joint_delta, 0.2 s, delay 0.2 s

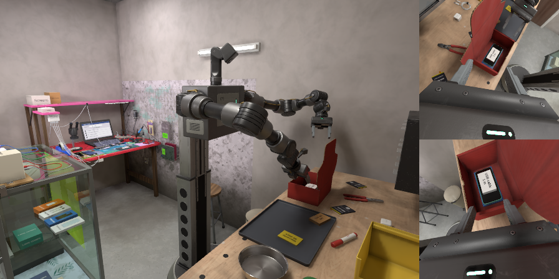R joints 88 16 -123 96 -12 -3 -95, 530 47 123, 12 70 -70, 99 -17 0, 63. L joints 63 61 -42 94 -81 20 -131, 540 346 286, 20 -68 -71, -96 -29 0, 70. Torso joints 875. Base. Camera 824 -1093 571, -58 78 -23, 80 60 0

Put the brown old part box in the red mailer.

R489615483509519524458501 L500500500499500499499500
